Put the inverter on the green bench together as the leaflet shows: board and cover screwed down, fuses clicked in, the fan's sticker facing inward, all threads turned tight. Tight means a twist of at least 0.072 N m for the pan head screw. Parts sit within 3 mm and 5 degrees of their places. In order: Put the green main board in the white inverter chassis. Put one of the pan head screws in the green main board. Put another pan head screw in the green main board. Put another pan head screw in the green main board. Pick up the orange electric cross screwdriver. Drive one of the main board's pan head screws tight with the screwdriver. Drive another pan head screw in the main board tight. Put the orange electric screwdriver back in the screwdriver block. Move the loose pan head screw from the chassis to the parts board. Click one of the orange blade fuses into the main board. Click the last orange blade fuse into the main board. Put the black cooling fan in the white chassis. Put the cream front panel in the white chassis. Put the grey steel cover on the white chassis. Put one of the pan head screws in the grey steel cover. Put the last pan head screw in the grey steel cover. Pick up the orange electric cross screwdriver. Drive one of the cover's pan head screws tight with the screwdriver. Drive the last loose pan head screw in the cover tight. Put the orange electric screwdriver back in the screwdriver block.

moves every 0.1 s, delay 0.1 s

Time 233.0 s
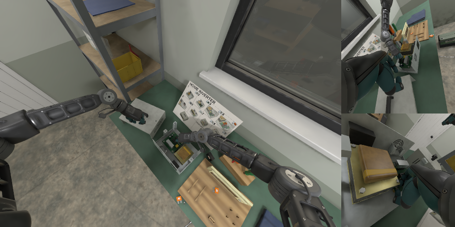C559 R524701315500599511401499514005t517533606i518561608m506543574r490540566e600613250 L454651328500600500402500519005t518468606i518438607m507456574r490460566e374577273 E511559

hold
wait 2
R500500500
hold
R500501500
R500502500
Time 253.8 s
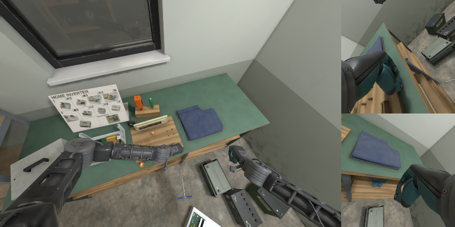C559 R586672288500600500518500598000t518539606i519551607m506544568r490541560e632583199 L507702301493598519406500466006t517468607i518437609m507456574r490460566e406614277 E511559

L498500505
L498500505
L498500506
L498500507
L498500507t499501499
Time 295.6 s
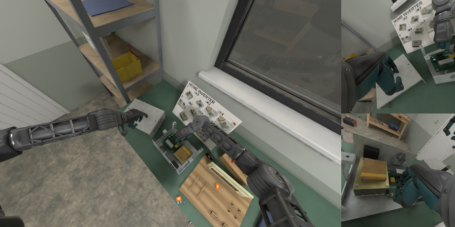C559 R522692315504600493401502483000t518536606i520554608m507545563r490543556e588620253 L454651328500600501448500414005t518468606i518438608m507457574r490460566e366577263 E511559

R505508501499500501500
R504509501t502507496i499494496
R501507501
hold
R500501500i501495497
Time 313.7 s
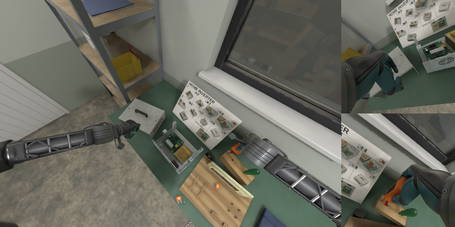C559 R588642295500600500579500562036t515521624i520571625m503571625r487568622e631599213 L447664316499600501448500414005t518468606i518438608m507457574r490460566e362579255 E511559

R459499528500491500500 L500501500
R456498521501491500500
R452498513501492500500e476510533
R450498508500492500500
R449497507500491500500
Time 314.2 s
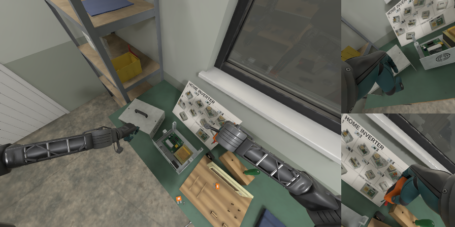C559 R565642308501600500568500574036t515521624i520571625m503571625r487568622e618608233 L446666314499600501448500414005t518468606i518438608m507457574r490460566e361579254 E511559

R448497505500491501500
R448497505500491501500e469506528
R448498505500491500500e468504527
R448498506501492500500e466503526
R448498505501492500500e464502524
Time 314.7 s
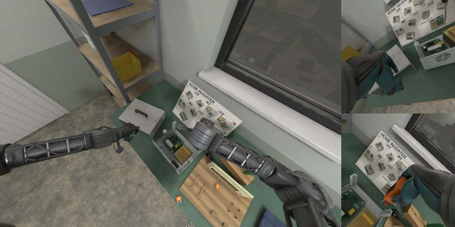C559 R537641311501600500555500584036t515521624i520571625m503571625r487568622e602612249 L446666314499600501448500414005t518468606i518438608m507457574r490460566e361579254 E511559

R448497505500491500500e464501522
R448497505500491500500e463500520
R448498505500491501500e463499518
R448497505500492501500e462497517
R449498506500492500500t500541484i501475492e461496515
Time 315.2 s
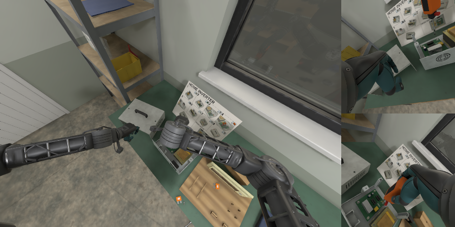C559 R509641314501600500541500591036t515521624i520571625m503571625r487568622e583613260 L446666314499600501448500414005t518468606i518438608m507457574r490460566e361579254 E511559

R452500505501491500500e463496511
R468507503501492500500e478499505
R485515501500495501500e492504499
R497512500e500504498
R500504500500499500500
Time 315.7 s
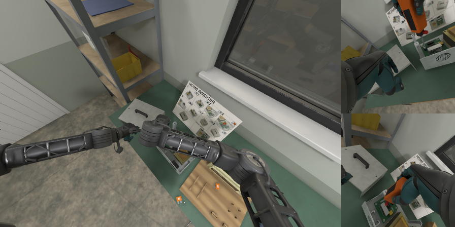C559 R489644316501600500529499596036t513520624i522570626m504572626r487568622e568612265 L446666314499600501448500414005t518468606i518438608m507457574r490460566e361579254 E511559

hold
Rt504542484i498477492m500486495r501493498
hold
hold
R498512500
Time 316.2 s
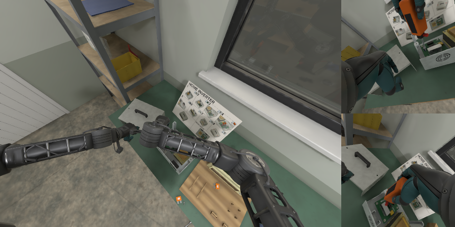C559 R489645316501600500528499596036t513520624i521571625m504572626r487568622e568612264 L446665314499600501448500414005t518468606i518438608m507457574r490460566e361579253 E511559

R496524500
R497520499
hold
hold
Rt505542483
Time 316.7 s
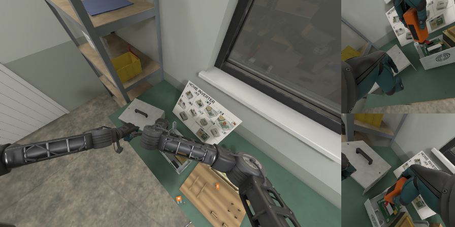C559 R488652316501600500528499596036t513520624i521571625m503572626r487568622e567615263 L446665314499600501448500414005t518468606i518438608m507457574r490460566e361579254 E511559

hold
hold
R500500500
R499503500
R499505500
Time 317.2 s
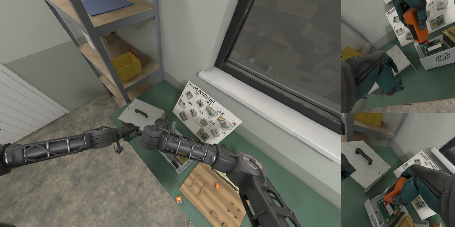C559 R488652316501600500528499596036t514520624i521571625m503571625r487568622e567615263 L446665314499600501448500414005t518468606i518438608m507457574r490460566e361579253 E511559

R499505500
R499504500
R499504500
R500503500
R501503501
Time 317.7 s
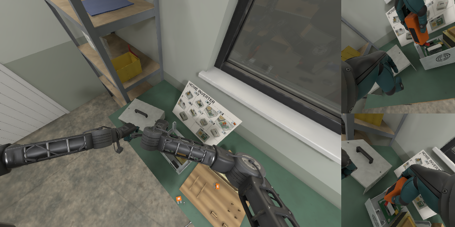C559 R488655316501600500528499596036t514520624i521571625m503571625r487568622e567616262 L446665314499600501448500414005t518468606i518438608m507457574r490460566e361579253 E511559

R501502501
R501502501
R501502501
R500499500
hold
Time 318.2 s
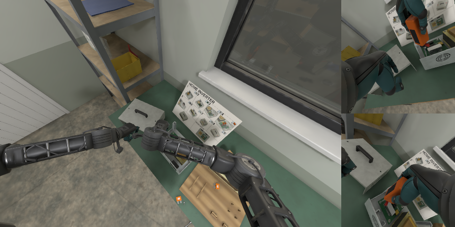C559 R488657316501600500528499596036t514520624i521571625m503571625r487568621e567617262 L446665314499600501448500414005t518468606i518438608m507457574r490460566e361579253 E511559

hold
hold
hold
hold
hold
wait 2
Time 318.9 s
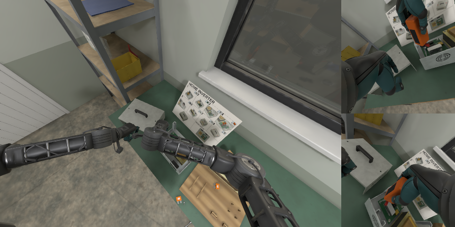C559 R488656316501600500528499596036t514520624i521571625m503571625r487568621e567617262 L446665314499600501448500414005t518468606i518438608m507457574r490460566e361579253 E511559

R500500500
R500502500
R500504500
R500505500
hold
R501505499t505542484i499476492r501494499
